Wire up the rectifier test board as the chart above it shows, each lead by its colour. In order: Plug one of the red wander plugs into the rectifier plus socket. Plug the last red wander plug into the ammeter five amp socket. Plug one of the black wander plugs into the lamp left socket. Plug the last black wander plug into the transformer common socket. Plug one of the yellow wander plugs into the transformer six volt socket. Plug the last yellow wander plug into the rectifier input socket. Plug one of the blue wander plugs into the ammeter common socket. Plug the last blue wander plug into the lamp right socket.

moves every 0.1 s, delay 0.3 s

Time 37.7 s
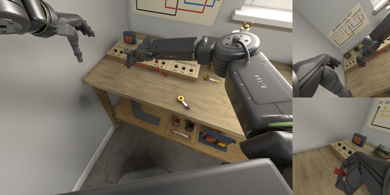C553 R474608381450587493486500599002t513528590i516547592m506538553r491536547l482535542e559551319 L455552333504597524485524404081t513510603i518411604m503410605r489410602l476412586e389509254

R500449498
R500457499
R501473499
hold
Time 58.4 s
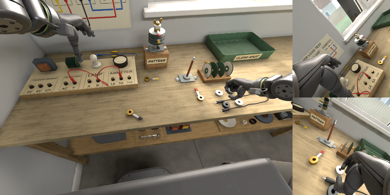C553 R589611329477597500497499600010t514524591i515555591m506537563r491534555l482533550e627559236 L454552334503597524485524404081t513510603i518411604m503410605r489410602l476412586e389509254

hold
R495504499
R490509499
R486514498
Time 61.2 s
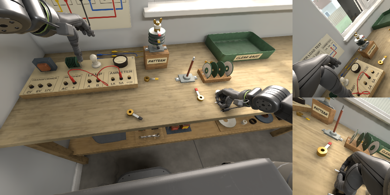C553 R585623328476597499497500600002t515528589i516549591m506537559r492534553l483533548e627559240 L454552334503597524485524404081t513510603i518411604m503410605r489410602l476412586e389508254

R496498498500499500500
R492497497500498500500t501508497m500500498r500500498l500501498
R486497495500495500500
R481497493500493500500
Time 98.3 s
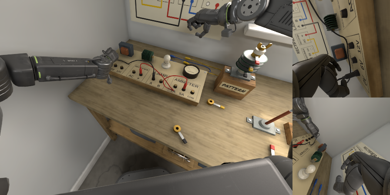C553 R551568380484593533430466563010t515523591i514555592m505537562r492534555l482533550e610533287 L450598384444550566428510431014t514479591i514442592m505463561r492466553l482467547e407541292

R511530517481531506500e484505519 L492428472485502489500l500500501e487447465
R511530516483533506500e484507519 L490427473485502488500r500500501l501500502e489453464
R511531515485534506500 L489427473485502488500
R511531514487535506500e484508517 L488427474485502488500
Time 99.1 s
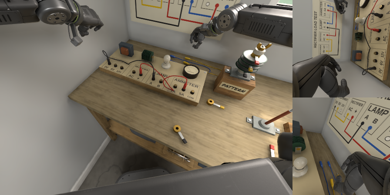C553 R558588390478597503496496600010t515523591i514555592m505537562r492534555l482533550e600536299 L446553366462580547427505432014t514479591i514443592m505463562r492466556l482467550e398512271

R509530509496536510500 L491451482493502494500
R508531508497535510500 L495472489
R507534506498529509500
R505536505499522507500
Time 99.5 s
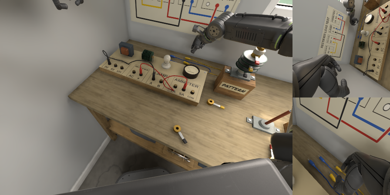C553 R561599394470595504536508593010t515523591i514555592m505537562r492534555l482533550e596540303 L442531358473589536426504433014t514479591i514443592m505463562r492466556l482467550e397509267

R503527503
R501515501500506502500
hold
R500500498
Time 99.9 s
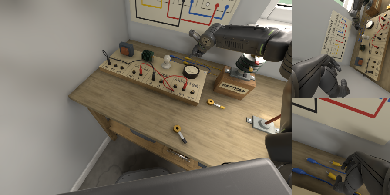C553 R563610397463592512562515577010t515523591i514555592m505537562r492534555l482533550e593545306 L441527356474591534425504434014t514479591i514443592m505463562r492466556l482467550e397509266

hold
hold
R497507500
R495515502501500499500
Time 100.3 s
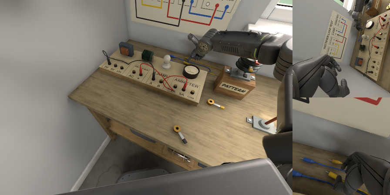C553 R564613397462592513564516575010t515523591i514555592m505537562r492534555l482533550e593546306 L441527356474591534425504434014t514479591i514443592m505463562r492466556l482467550e397509266

R493522503e486509509
R492523503e486511509
R494519502e488511508
R497513500e494511504
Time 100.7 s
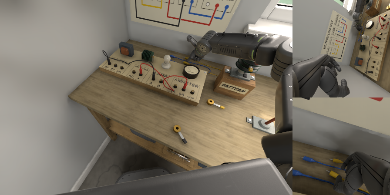C553 R562617398463592514564515575010t515523591i514555592m505537562r492534555l482533550e591548308 L441527356474591534425504434014t514479591i514443592m505463562r492466556l482467550e397509266

R499507499e497508502 Le503498501
R500502499501501500500
hold
hold
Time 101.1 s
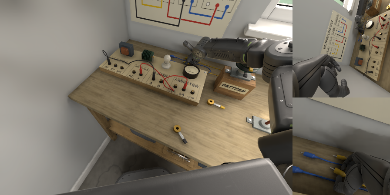C553 R561622399463592514564514575010t515523591i514555591m505537562r492534555l482533550e589550309 L441526356474591534425504434014t514479591i514443592m505463562r492466556l482467550e397508266

hold
hold
Rt500505500i501496501
hold
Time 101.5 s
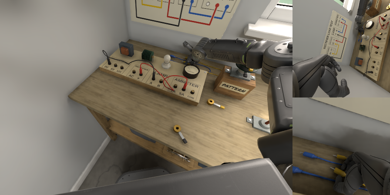C553 R561622399463592515565514575010t515523591i515555591m505537562r492534555l482533550e589550309 L441526356474591534425504434014t514479591i514443592m505463562r492466556l482467550e397508266

Ri501495500
Rt500502500i500494500
Ri500494500
Rt500500499i500496498
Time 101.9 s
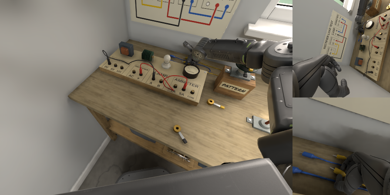C553 R561622399463592515565514575004t515528591i515552592m505537562r492534555l482533550e588550309 L441526356474591534425504434014t514479591i514443592m505463562r492466556l482467550e397508266

Rt501510494i502488493m500500498r500500498l501500498
Rt502519489i504482487m500500497
Rt503521487i504481486r500500497
Rm500500497l501500498
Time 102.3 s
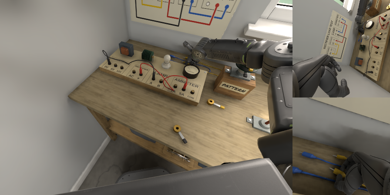C553 R561622399463592515565514575002t515527590i516548592m505537562r492534555l482533550e589550309 L441526356474591534425504434014t514479591i514443592m505463562r492466556l482467550e397508266

R500498499t502517490i503484489r500500498
R500494498t501512494i502488493m500500497r500500498l500500498
R500488498t501510495i502489494r500500498l500500498
R500480499m500500497r500500498
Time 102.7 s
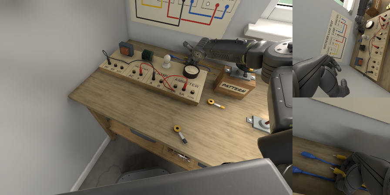C553 R561622399463592515565514575002t515528590i516548592m505537558r492534552l483533547e589550309 L441526356474591534425504434014t514479591i514443592m505463562r492466556l482467550e397508266

R499474499r500500498l500500498
R499468499
R499471498m500501498r500501498l500501498
R500480499
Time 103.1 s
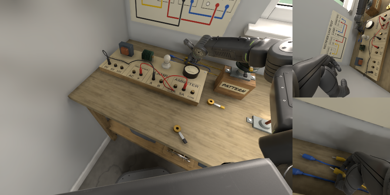C553 R561617399463592515565514575002t514528591i515548592m505537555r492533550l482533545e590548308 L441526356474591534425504434014t514479591i514443592m505463562r492466556l482467550e397508266

hold
hold
Rr499501499l500501500
hold
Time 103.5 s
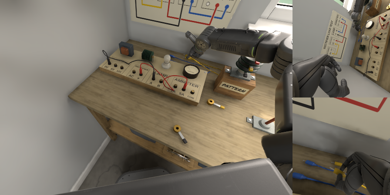C553 R561610399463592515565514575002t514528591i515548592m505538553r492534548l482534543e591545307 L441526356474591534425504434014t514479591i514443592m505463562r492466556l482467550e397508266

hold
R500484497503493492500
R501470497505486484500e503482495
R502459496507480478500e505477493
R502456495508479475500e508483492
R502455495508478475500e509485491
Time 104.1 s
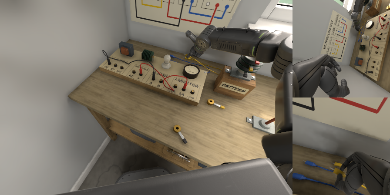C553 R561608399466593515563510577002t514528591i515548592m505538553r491535547l482535543e592543306 L441526356474591534425504434014t514479591i514443592m505463562r492466556l482467550e397508266

R502455495508478475500e508484491
R501455496508478475500t502512494i503488493r500501499
R501456495508479475500t502514493i503486491
R501456495508479475500t502516491i504484489
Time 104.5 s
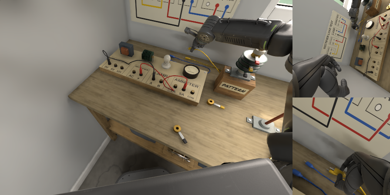C553 R563594398489598518542488590002t514528591i515548592m505538553r491535547l482535543e595537303 L441527356474591534425504434014t514479591i514443592m505463562r492466556l482467550e397508266

R500456495508479475500t502515492i504485490l500501499e509490489
R500456495508478476500t501511495i502489494m500500499
R500456494508478476500
R499457494508478475500
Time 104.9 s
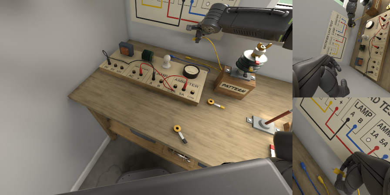C553 R564579397512596527513472595002t515528591i515548592m505538553r491536547l482535543e598531299 L441526356474591534425504434014t514479591i514443592m505463562r492466556l482467550e397508266

R499457494508479475500i499489493
R498456494508479475500
R498455494507480475500
R497454494507480474500
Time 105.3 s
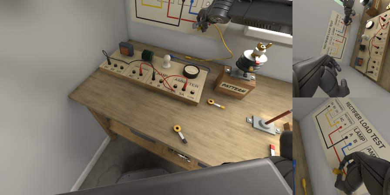C553 R564565396529587540480464591002t514528591i519547593m505538552r491536546l482536542e601528295 L441526356474591534425504434014t514479591i514443592m505463562r492466556l482467550e397508266

R497454494507481473500t503512493i500488492m500500501
R498452494507481472500
R498450494507482472500t503515492i501486491
R498444494507482472500t502512494i502489493
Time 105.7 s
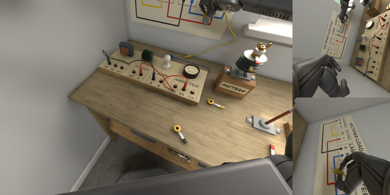C553 R564549395542572555449468580002t514528591i518547593m505538552r491536546l482536542e603524291 L441526356474591534425504434014t514479591i514443592m505463562r492466556l482467550e397508266

R497439493507482473500t502515492i503487491
R498434493507480476500t502517490i504485490
R498429492506478480500t502519489i504483488
R499425491505476485500t502520487i504482486
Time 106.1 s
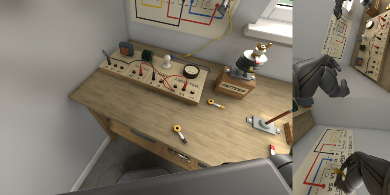C553 R564532394548553570426483565002t516528591i515547592m505538553r491536546l482536542e603518287 L441526356474591534425504434014t514479591i514443592m505463562r492466556l482467550e397508266

R498423489505475489500t502522485i505480484
R494424483504475493500
R488428474502475497500e487487503
R479437461501479499500e490484496
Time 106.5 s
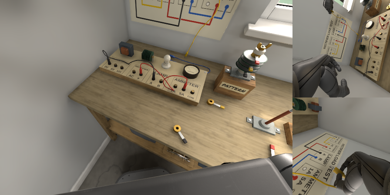C553 R563508392539538584410497543002t516528591i516547592m505538553r491536546l482536542e602514285 L441526356474591534425504434014t514479591i514443592m505463562r492466556l482467550e397508266

R472448450501484499500e496483488
R466462441501488499500e503486482
R463473435500490500500e508490479
R461482433500490500500e510493478
